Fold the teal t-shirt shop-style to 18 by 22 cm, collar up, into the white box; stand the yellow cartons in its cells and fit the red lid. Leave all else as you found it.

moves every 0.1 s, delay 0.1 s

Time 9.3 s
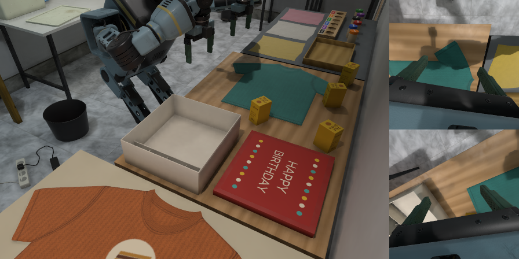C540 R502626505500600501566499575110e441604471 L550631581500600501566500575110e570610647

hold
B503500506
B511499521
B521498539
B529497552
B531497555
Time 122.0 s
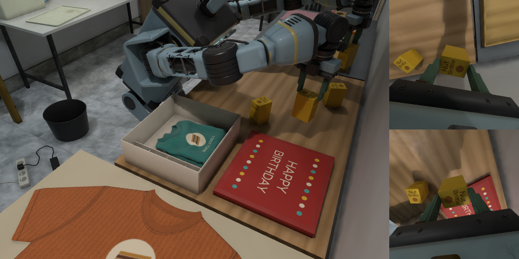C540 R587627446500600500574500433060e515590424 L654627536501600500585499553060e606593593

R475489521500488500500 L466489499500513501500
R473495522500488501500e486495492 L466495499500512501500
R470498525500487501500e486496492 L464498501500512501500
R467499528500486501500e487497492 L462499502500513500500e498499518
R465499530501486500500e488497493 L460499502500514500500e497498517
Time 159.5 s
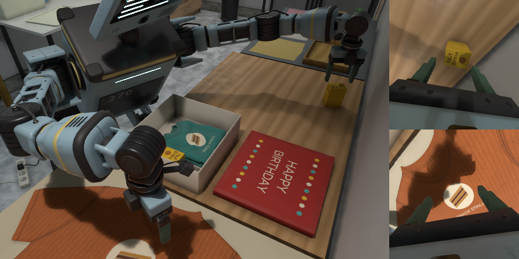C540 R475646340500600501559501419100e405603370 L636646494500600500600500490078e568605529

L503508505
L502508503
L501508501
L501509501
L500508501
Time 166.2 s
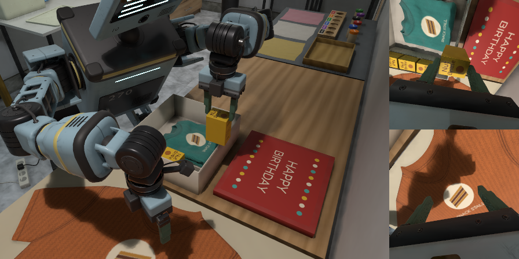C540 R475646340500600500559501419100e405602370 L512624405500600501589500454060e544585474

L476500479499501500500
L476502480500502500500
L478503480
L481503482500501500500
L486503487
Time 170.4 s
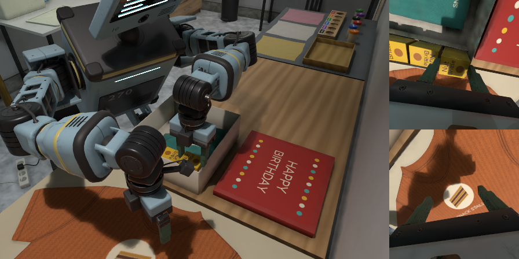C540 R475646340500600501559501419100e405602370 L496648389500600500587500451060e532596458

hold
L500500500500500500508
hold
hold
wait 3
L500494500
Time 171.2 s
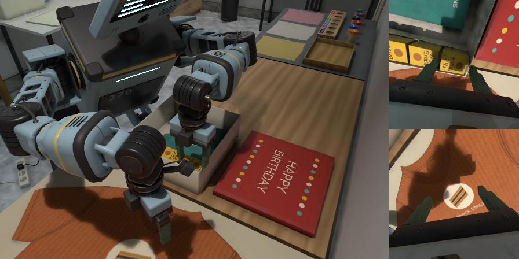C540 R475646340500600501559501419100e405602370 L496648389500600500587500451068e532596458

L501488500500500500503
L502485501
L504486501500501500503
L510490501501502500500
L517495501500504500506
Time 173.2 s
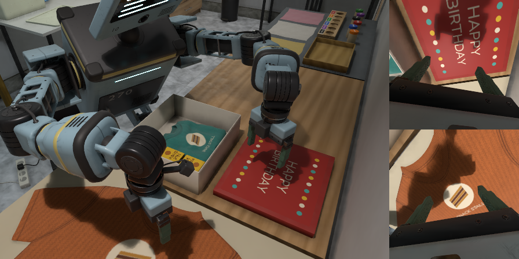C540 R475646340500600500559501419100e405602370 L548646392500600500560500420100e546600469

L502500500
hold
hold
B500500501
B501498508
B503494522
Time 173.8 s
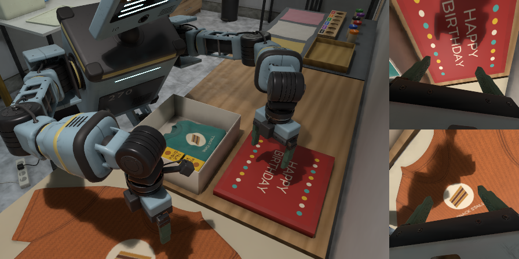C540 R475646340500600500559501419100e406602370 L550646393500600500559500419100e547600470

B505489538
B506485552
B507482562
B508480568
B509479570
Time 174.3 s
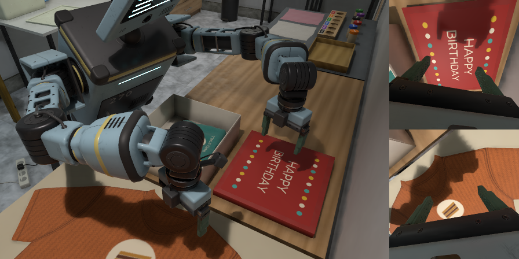C540 R500646345500600500572501431100e429602361 L564646410500600500573500431100e547600487

B509480567
B508483561
B507485553
B505489540
B503493525
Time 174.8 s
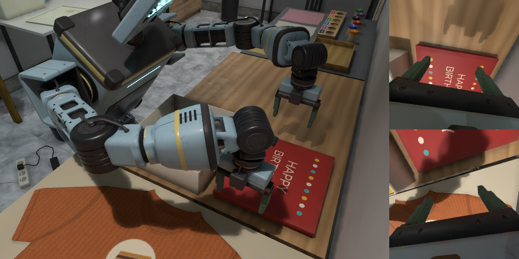C540 R530646357499600500586501449100e455602357 L577646436500600500586500450100e543600506

L499500500
hold
hold
hold
hold
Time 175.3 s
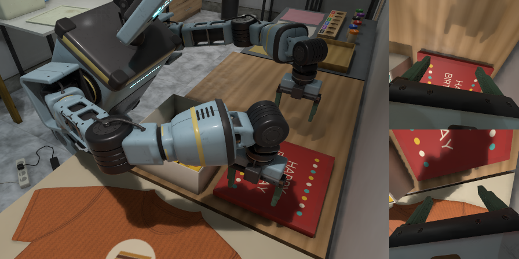C540 R533646360499600500588501452100e457602357 L578646439500600500588500452100e543600507

R502504500 L501504499
R503509500 L502509498
R506516499 L504517496
R508521499501500499500 L505522494499500500500
R509525499 L505525494
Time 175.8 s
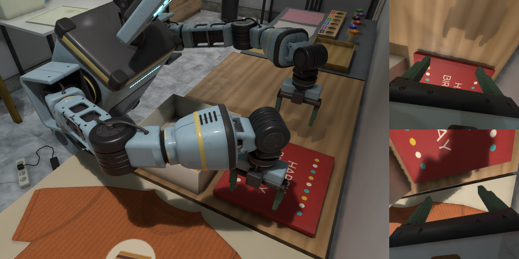C540 R535652359500600501588501452100e458606358 L579653437499600500588500452100e543604505

R509525500 L505525495499501500500
R508523501 L504523495
R506520500500500499500 L503521496499500500500
R503517500 L501517497
R502514501 L500514498
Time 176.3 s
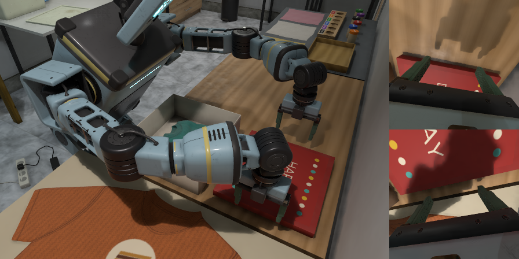C540 R539664359501600501588500452100e461612359 L581665435499600498587500451100e543611503

R502512501501500500500 L500513498
R501512501 L500513498
R501511501 L500511499e500502498
R501509501 L500509499
R501506501 L500506499
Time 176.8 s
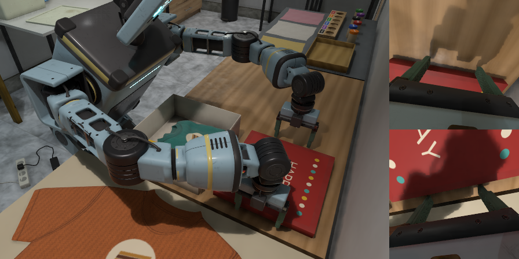C540 R539670360501600502588500452100e462615360 L581671434499600498587500451100e543613502

R500504500 L500505500500500501500
L500502500
hold
R500500500
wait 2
R501500502 L499500498
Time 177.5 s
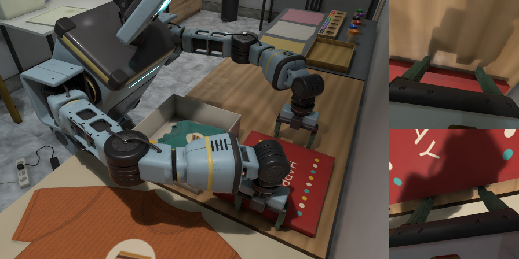C540 R540671360501600502588500452100e462615360 L581672434499600498587500451100e543614502

R502500504 L498500496
R503500505 L497500495
R503500505 L497500495
R503500505 L497500495
R504500507 L496500493
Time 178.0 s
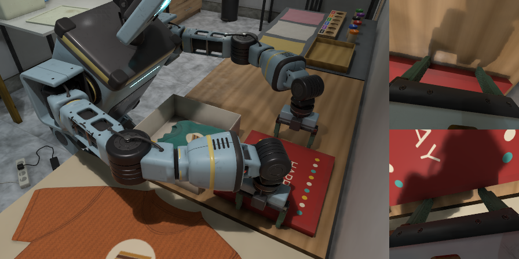C540 R540671361500600502588500452100e463615361 L580672433499600499587500451100e542614500

hold
R503500506 L496500494
L496500495
hold
hold
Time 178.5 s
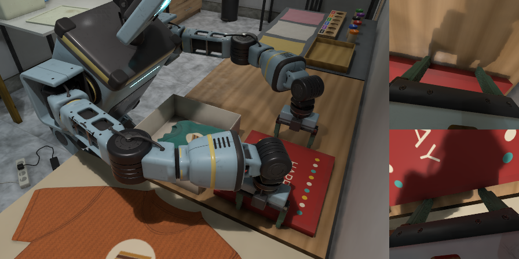C540 R540671361500600501588501452100e463615361 L580672433499600500587500451100e542614500

R503498505 L497498495
R503496506 L497496495
R503493506 L496493495
R502489506 L496490495
R503487505 L496487495
R503487505 L496487495
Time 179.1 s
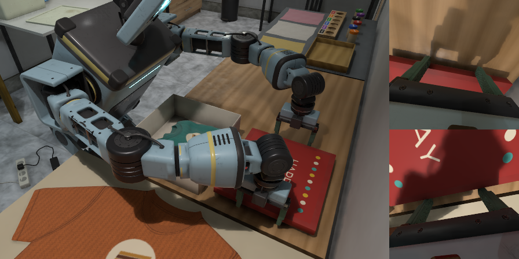C540 R540667361500600501588501452100e463613361 L580668433499600500587500452100e542612500

R503489506 L496488495
R503491506 L497491494
R503494506 L497494494
L496497495
hold
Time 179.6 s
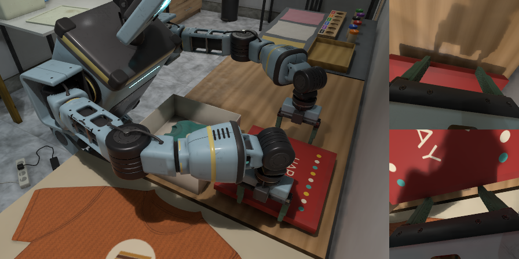C540 R540664361500600501588500452100e463611362 L580665433499600500587500451100e542611500

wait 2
L496500495
R503501506 L496501495
R503503506 L497503495
R502504506 L497504494
R502504506 L496504494
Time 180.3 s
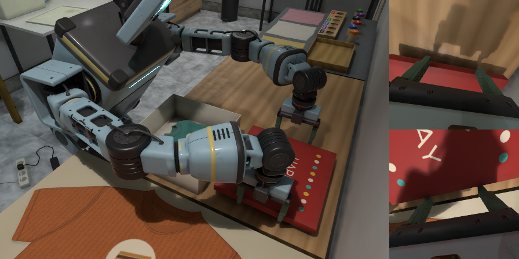C540 R540665361500600501588501452100e463612361 L580666433499600500587500451100e542611500

R503503506 L496503495
R503502506
L497500495
hold
hold
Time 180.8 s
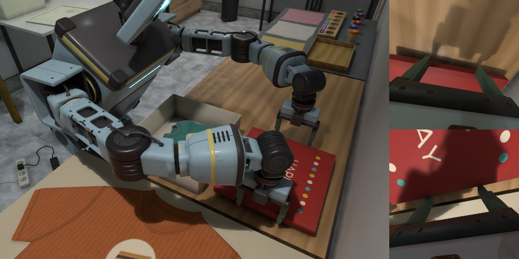C540 R540666361500600501588501452100e463613361 L580667433499600500587500451100e542612500

R503500506 L496500495
R503501506 L496502494
R503504506 L497504494
R503506506 L497506494
R503508506 L496507494
R503508506 L496508495
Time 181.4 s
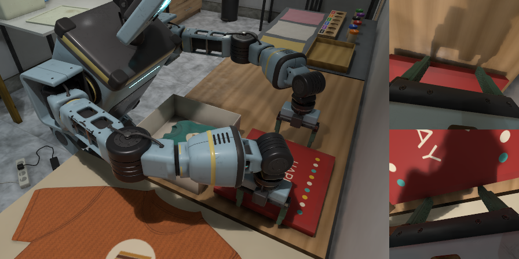C540 R540669361500600501587500452100e463614361 L580669433499600500587500451100e542613500

R503508507 L496508495
R503508506 L496508495
R504505506 L497505494
hold
L496499494
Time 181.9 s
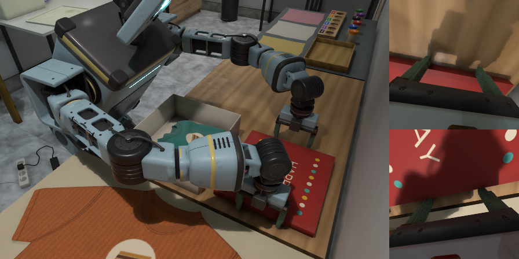C540 R540672361500600501588501452100e463615361 L580672433499600500587501451100e542615500

R503498507 L496497494
R503495506 L496494494
R503491506 L496491494
R503489506 L496489495
R503488507 L496487495
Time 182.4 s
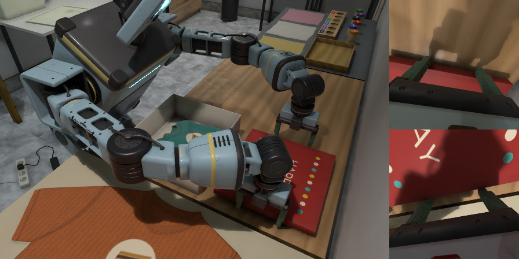C540 R540669361500600501588501452100e463614361 L580670433499600500587500451100e542614500

R503485507 L496485495
R502481506 L495481494
R502475506 L495475494
R502470506 L495470495
R502469507 L495468495
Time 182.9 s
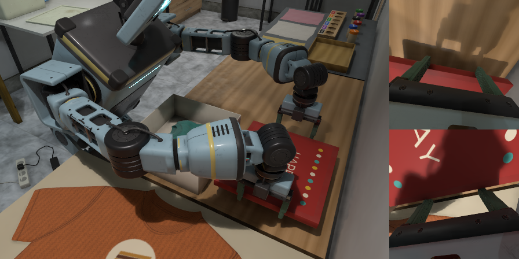C540 R540658361500600501588501452100e463609362 L580659433499600500587500452100e541609499

R502469507 L495468495
R501473506 L494473495
R501480506 L494480495
R502488506 L496488494
R503495506
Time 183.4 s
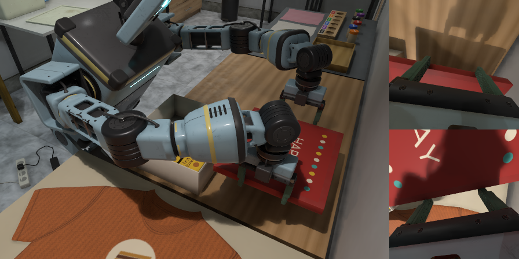C540 R539646361500600501588500452100e463603363 L579647433499600500587500452100e540603498

L496498495
R503499506 L496499495
hold
hold
R502497506 L496497495
R502494506 L495493495
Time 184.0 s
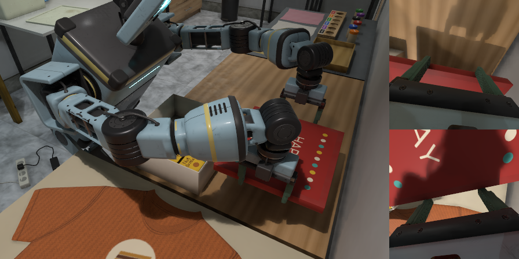C540 R540646361500600501588501452100e463603363 L579647433499600500588501452100e540603498

R501491507 L494491495
R499491507 L492491496
R495492509 L488492498
R491495511 L484494500
R485497513 L478496503
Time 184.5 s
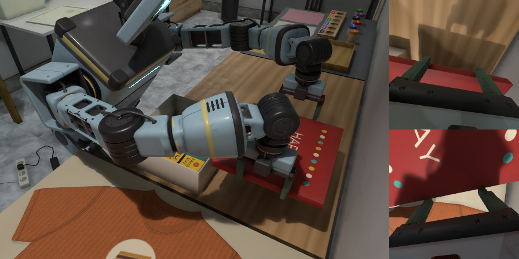C540 R537642362500600501588501452100e460601361 L577643434499600500588500452100e541601502

R479497515 L473498505
R475498517 L469498507
R474498518 L467498508
R473499519 L466499509
R471499520 L464500510
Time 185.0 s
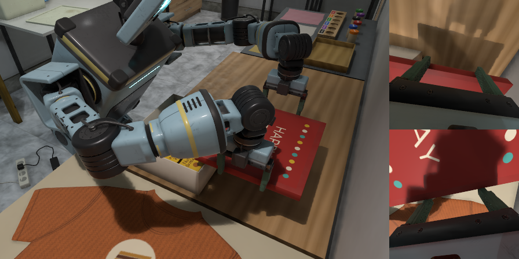C540 R524641368500600501588500452100e448602351 L564642439500600499588500452100e545602514

R468500521 L461500511
R465500522502500499500 L459500513
R463500523 L457500514
R462500523 L456499514
R461500523 L455500515
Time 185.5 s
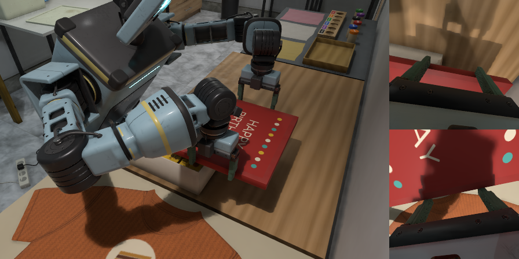C540 R504642377501600501588500452100e434603344 L544642448500600499588499452100e547604525

R462500523 L456500515
R465499521 L459500514
R468499520 L462499512499501501500
R471500518 L467499510
R476500516 L471499508
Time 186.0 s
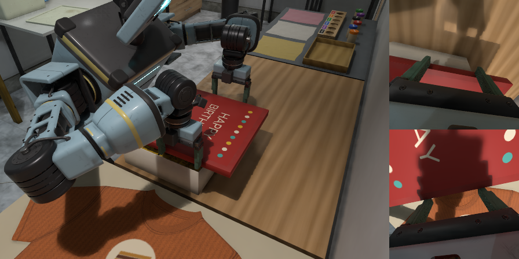C540 R484641386500600501588500452100e423604340 L524642457500600499588499452100e547604529

R481500513 L476500506
R485500512501500499500 L479501505
R487501511 L482502504
R487502511 L483502504
R489503510 L484503503
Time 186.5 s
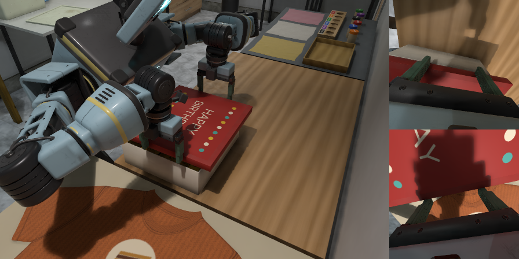C540 R474642391501600500588500452100e418605339 L514643462500600499588499452100e547604530

R491503508 L486503502
R494503507 L489503500
R497502506 L492502499
R499501505 L494501498
hold
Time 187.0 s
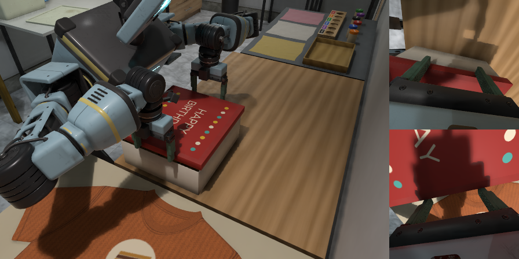C540 R469643393500600501588500452100e416605339 L509644464500600499588499452100e547604530

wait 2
R502500503
R501501503502501499500 L497500496499501501500
R501502503 L497501496
R501503502 L497502495
R501503502 L497502495499501501500
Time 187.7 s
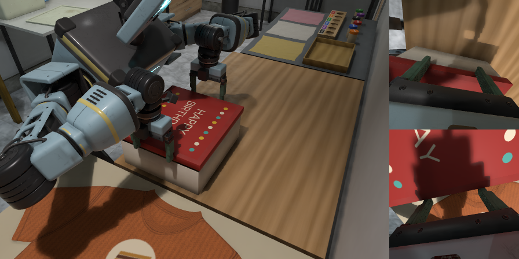C540 R469644393500600501588500452100e416606338 L509645464500600499588500452100e547604529

R501503502502501499500 L497502495
R501503503
R502502503 L497501496
hold
hold
